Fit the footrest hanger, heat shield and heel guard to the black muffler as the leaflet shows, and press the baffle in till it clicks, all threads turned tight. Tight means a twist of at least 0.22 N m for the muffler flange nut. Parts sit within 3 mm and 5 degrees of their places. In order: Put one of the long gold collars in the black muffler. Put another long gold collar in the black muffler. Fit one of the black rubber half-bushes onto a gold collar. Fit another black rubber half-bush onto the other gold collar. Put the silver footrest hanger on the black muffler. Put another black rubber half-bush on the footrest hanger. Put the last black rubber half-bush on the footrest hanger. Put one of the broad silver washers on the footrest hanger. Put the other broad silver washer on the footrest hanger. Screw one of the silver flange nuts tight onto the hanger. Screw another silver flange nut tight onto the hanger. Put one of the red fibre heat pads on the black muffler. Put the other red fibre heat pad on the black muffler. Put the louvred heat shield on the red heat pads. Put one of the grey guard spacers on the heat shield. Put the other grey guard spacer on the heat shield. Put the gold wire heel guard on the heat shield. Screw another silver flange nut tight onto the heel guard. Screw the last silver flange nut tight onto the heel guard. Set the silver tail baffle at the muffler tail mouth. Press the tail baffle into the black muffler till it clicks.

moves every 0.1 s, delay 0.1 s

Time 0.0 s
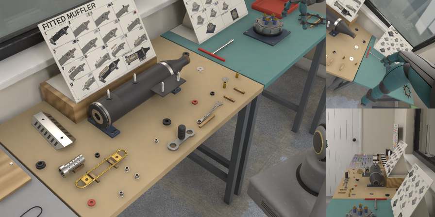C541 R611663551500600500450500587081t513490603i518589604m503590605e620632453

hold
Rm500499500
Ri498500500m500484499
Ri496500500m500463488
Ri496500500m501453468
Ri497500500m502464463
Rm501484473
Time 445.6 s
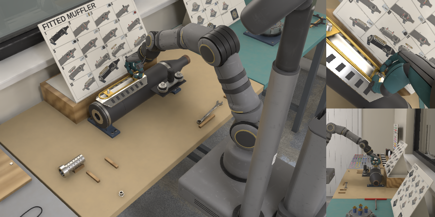C541 R474717545500600500426500568008t518525590i515554591m505537562e536639471

hold
R501500500500502500500t499499500i500501500
R501500501500500500500
R500500501500482500500
R500500501499462500500
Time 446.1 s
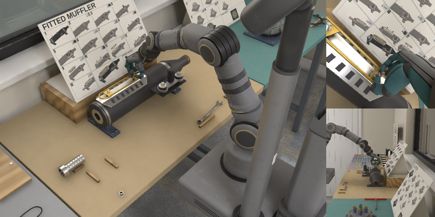C541 R474717545500600500426500567009t515524590i515554591m505537562e536639471

R500499502500453501500e507509531
R499499501500456501500
R498499500500464501500i499501501
R500499500499472501500t500501500i500499500
R501500501499480501500t500503499i500497499m500500499
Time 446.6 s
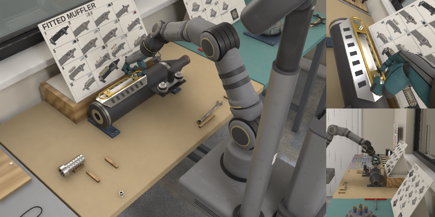C541 R474717545501600500401500512009t515524590i514555592m505537562e538642482

R500501501500487500500t499501500i500498500m499500500
Rt500504499i501497499m500500499
R500500500500498500500t500500501i500499501m500500501
Rt500503501i500496501
Ri500496501
Rt500503500i501495500
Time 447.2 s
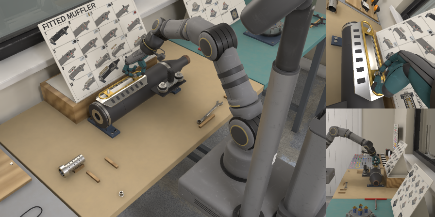C541 R474718545500600500400500496004t515528591i515551592m505536563e538645486

Rt500502498i501496497
Rt501511493i502488492m500500498
Rt503519488i504482487m500500497
Rt503521486i505480485
R500500500500501500500i505479485m500500497
R500500500500507500500t503521486m500500497
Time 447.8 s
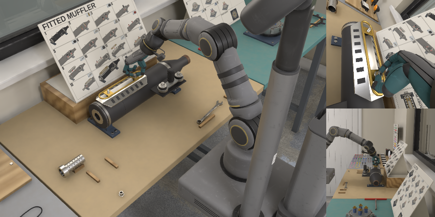C541 R474718545500600500400500496001t515529590i515549591m505536560e538645486

R501500500500513500500
R501500500500518500500m500500497
R501500500500520500500
R501500501500520500500
R501500501500520500500t505521485m500500498
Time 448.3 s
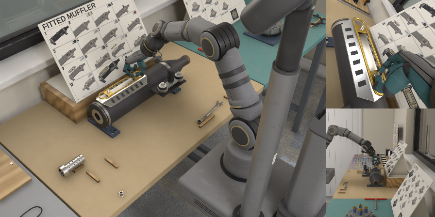C541 R474718545500600500401500516001t513529590i515549592m505537556e539642482

R501500501500520500500
R501500501500520500500
R501500501500520500500m500501498
R501500501500521500500
R501501501500521500500
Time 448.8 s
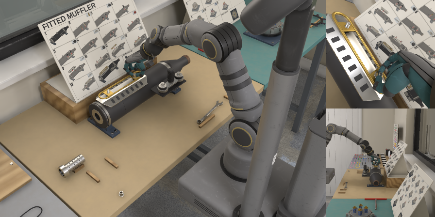C541 R474718545500600500411500545001t513529590i516549592m505537554e539639477

R501501501500520500500
R501501501500520500500
R501501501499520500500
R501501500499520500500
R501501500500521499500
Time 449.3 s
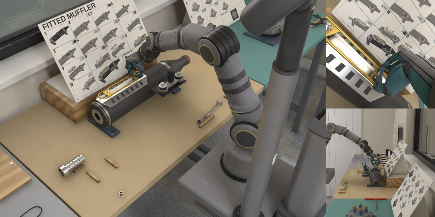C541 R474718545500600500429500571002t512529590i516549592m505538553e536639470

R501501500500521499500
R501501500500521500500
R502501501500520500500
R502501501500520500500t508522484
R502501501499521499500
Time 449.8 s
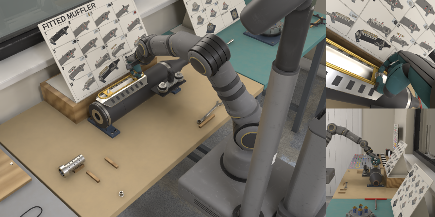C541 R474718545500600500455499589002t511529590i516549592m505538553e528641463

R502501501499521500500
R502501500500521500500
R502500500500521500500
R502500500500521499500
R502500500500521499500t512522483
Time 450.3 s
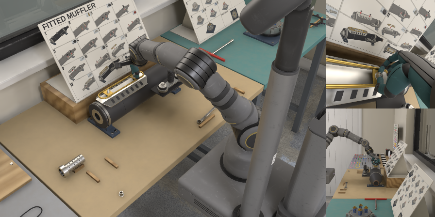C541 R474718545499600500484499599002t508529591i516549592m505538553e520647455

R503501500500521499500
R503501500499521500500
R503501500499521500500
R503501499499520500500
R503501499500515500500t515523482
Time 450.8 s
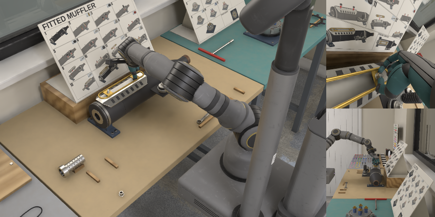C541 R474718545500600501516500599002t507529590i516549592m505538553e512654453

hold
hold
hold
R501499500500500500500
hold
hold
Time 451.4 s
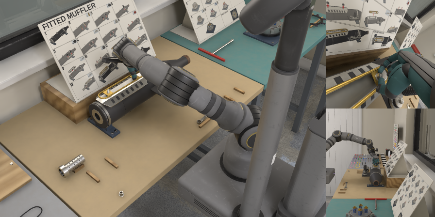C541 R473717545499600501527499596001t505529590i516549592m505538553e510657452

hold
R501499500500500500500
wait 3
Rt516523482
Rt509512494i501490494
Rt500499500i500499500
Ri500501500
Rt500498500i500502500
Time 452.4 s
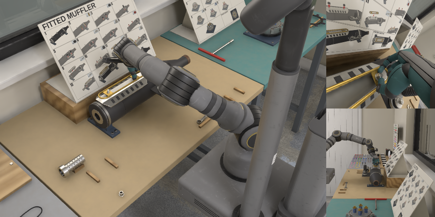C541 R473717545499600502526499597002t505529590i517549593m505538553e510657452

Rt500497500i499503500
R500500501t500496500i499504500
Rt504495500i499505499m500499504
Rt506497500i499504499m500498506
Rt507499500i499502499m500498506
Rt505500500m500500505
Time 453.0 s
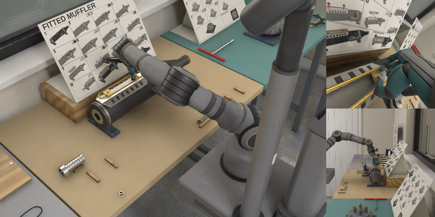C541 R473717545499600502527499596010t509523590i516555592m505536556e510657452

Rm500501504
Rt502500500
hold
Rm500500501
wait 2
R501493497499501499500
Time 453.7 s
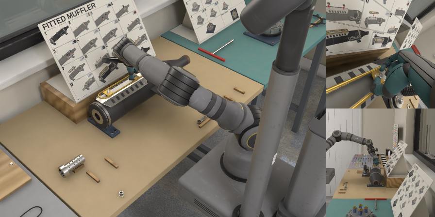C541 R473717545499600502527499596010t514523591i515555592m505536562e510657452

R502482490498500499500
R502480489e512486496
R502487493499499500500e514483502
Re514484509
R501499497500499500500t500497500i499503500e515483509
